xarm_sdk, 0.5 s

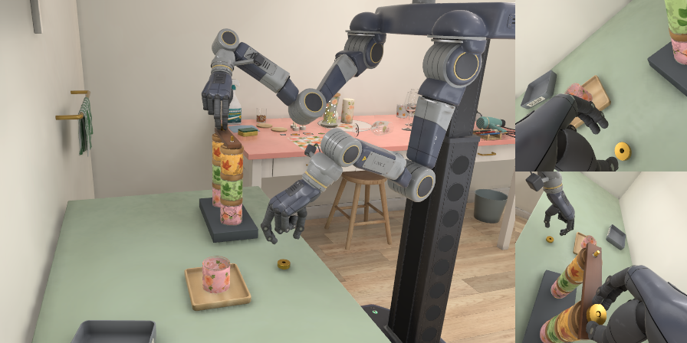R 578 -65 1073, 0 0 -100, 38 93 0, 21, tips 16 28 124, 23 64 125, 6 65 125, -10 41 57, -22 41 52. L 506 266 885, -2 -4 -100, -100 2 2, 40, tips 15 -19 124, 24 -74 126, 6 -74 125, -10 -41 66, -21 -39 59. Base. Camera 838 1118 1344, -28 -91 -32, -96 28 3
right.set_servo_cartesian([577.9, -64.7, 1073.3, -179.9, 0.1, 157.8])
right.set_gripper_position(190)
right.move_thumb(16.3, 28.0, 124.0)
right.move_index(23.4, 64.0, 124.6)
right.move_middle(6.4, 64.8, 124.6)
right.move_ring(-9.8, 41.3, 56.7)
right.move_little(-21.6, 40.9, 51.6)
left.set_servo_cartesian([505.6, 266.2, 885.0, 178.7, -2.0, -91.1])
left.set_gripper_position(357)
left.move_thumb(15.2, -18.8, 124.4)
left.move_index(23.8, -74.1, 125.6)
left.move_middle(6.3, -74.1, 125.4)
left.move_ring(-9.6, -40.7, 65.6)
left.move_little(-21.1, -39.4, 59.0)
base.move(0.0, 0.0, 0.0)

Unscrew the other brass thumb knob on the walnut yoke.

right.set_servo_cartesian([580.1, -65.8, 1073.5, -180.0, 0.2, 181.5])
right.set_gripper_position(71)
right.move_thumb(16.7, 27.6, 124.5)
right.move_index(24.1, 64.4, 124.9)
right.move_middle(6.7, 65.8, 124.8)
right.move_ring(-9.7, 41.1, 56.2)
right.move_little(-21.1, 40.7, 51.8)
left.set_servo_cartesian([505.8, 266.1, 884.8, 178.7, -2.1, -91.1])
left.move_thumb(14.5, -18.5, 124.4)
left.move_index(23.7, -74.2, 125.6)
left.move_middle(6.2, -74.2, 125.3)
left.move_ring(-9.6, -40.9, 65.1)
left.move_little(-21.8, -39.5, 58.5)
base.move(0.1, 0.0, 0.0)
